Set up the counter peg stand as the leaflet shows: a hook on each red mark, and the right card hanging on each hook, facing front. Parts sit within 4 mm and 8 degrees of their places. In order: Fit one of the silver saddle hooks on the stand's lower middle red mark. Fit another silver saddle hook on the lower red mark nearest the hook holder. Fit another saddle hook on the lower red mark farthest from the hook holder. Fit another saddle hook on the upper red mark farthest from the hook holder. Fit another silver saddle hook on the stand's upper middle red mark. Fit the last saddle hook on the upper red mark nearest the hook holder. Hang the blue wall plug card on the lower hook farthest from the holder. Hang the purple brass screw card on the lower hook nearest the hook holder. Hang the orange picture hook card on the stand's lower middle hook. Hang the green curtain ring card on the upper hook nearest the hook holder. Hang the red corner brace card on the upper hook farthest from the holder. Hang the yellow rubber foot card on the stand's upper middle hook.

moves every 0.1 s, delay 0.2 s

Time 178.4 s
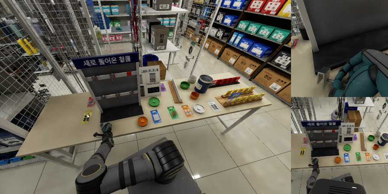C547 R418690344427558536544500590000t515532590i516544592m505536557e460607254

R501500501
hold
hold
hold
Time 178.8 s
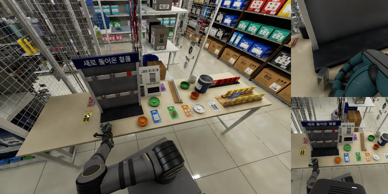C547 R418691344427558536544500590000t515532590i516544592m505536558e460608254

Rt501503499i501496498
Rt501504498i501495497m500501499
R501498501m500500498e500495502
R501495501
R500488501m500500498
R501479501
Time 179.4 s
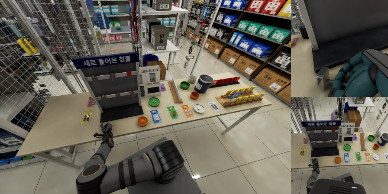C547 R418691344427558536544500590000t515532591i516544592m505537557e460607255

R506468504499501500500
R514459508498503499500
R523449513497505498500e514451502
R530443516496506497500
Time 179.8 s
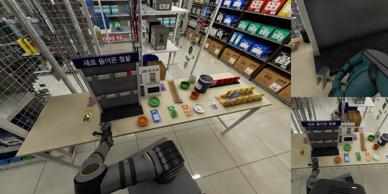C547 R419684345427558536545500589000t515531591i516544592m505537555e461601254

R537439520495507496500
R541438521495508495500
R541440521495508495500
R540442521495508496500
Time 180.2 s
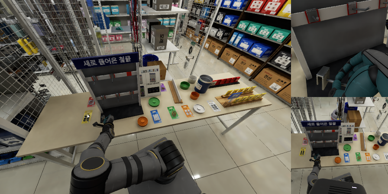C547 R431662351433563539552503586000t515531591i516544592m505537555e470579255

R540443521495509496500
R540442521495509496500
R541439520496510495500
R541437520496511495500
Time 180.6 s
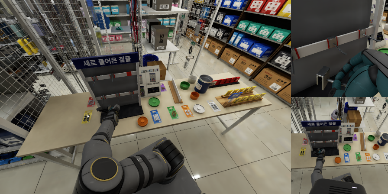C547 R445642358440569541561506579000t515531591i516544592m505537555e477573250

R542435519497513494500
R542435518497515495500
R541434515499518494500
R540436513501523494500e474525514
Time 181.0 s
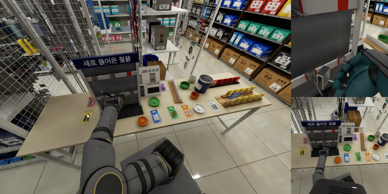C547 R459622364449574544570506572000t515531591i516544592m505537555e478574247

R534447510504527494500e467535519
R526461511507530495500
R514478519508527497500
R506491529507522498500
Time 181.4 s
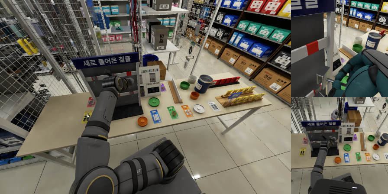C547 R474599368467577555586501551000t515531591i516543592m505537555e470581251

R500500534504514499500
R497503533502507499500
R497503522
R499501510501500500500
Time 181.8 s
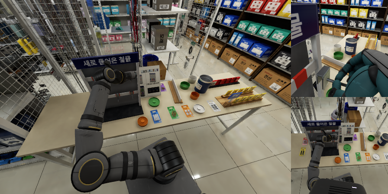C547 R478594379488573568597495523000t515531591i516543592m505537555e461590267

hold
hold
R501500501
hold
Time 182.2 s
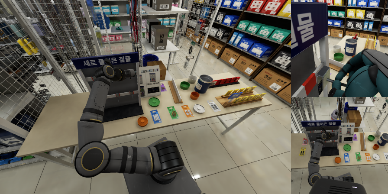C547 R477595382489572568597494522000t515531591i516544592m505537555e461591269

hold
hold
R501500501
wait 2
R498502511500500498500
R496503521500499496500
R495503524499499496500
R497502518
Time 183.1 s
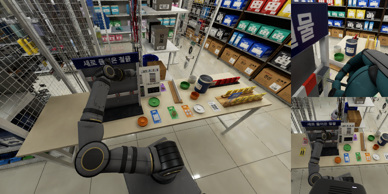C547 R477595383489572569597494522000t515531591i516544592m505537555e461591270

R499501509
hold
R500499501501500500500
hold
